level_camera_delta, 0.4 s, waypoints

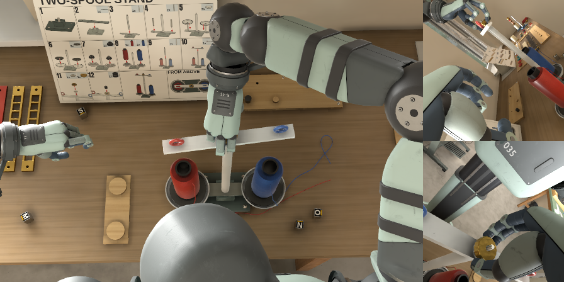R 21 773 295, 0 100 0, -18 0 -98, 27, tips 13 19 105, 20 59 106, 5 59 106, -8 34 55. L -259 863 298, 41 91 10, -88 42 -21, 23, tips 14 -14 91, 14 -64 91, 5 -36 62, -8 -34 55. Base. Camera 1935, -1 94 35, 100 1 0

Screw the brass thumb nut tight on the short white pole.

R502499500500486500482t501512497i500491498m500494498r500500499 L501500500500500500501t500500500i500500500m500500500r500500500 B500500500
